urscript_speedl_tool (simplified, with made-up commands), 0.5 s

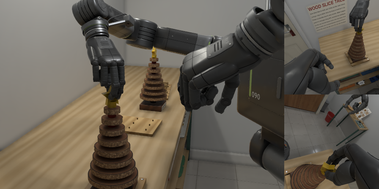R -72 214 762, 0 100 -1, 46 -1 -89, 12, tips 15 33 125, 24 60 126, 7 60 126, -10 40 66, -21 39 59. L 104 160 501, 7 91 40, 99 0 -16, 20, tips 15 -22 124, 15 -71 126, 7 -43 74, -10 -40 66, -22 -39 60. Base. Camera 432, 0 27 96, 100 -1 0

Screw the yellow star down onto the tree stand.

right: speedl(in_tool([0.001, 0.000, 0.000, 0.00, 0.00, 0.05]), a=5)
right: rq_move(255)
right: set_thumb([0.004, 0.044, -0.020])
right: set_index([-0.006, -0.032, -0.010])
right: set_middle([-0.003, -0.027, -0.012])
right: set_ring([0.000, 0.001, -0.009])
right: set_little([0.001, 0.000, -0.007])
left: speedl(in_tool([0.000, 0.000, 0.000, 0.00, 0.00, 0.00]), a=5)
left: rq_move(202)
left: set_thumb([0.000, 0.000, 0.000])
left: set_index([0.000, 0.000, 0.000])
left: set_middle([0.000, 0.000, 0.000])
left: set_ring([0.000, 0.000, 0.000])
left: set_little([0.000, 0.000, 0.000])
set_base([0.000, 0.000, 0.000])
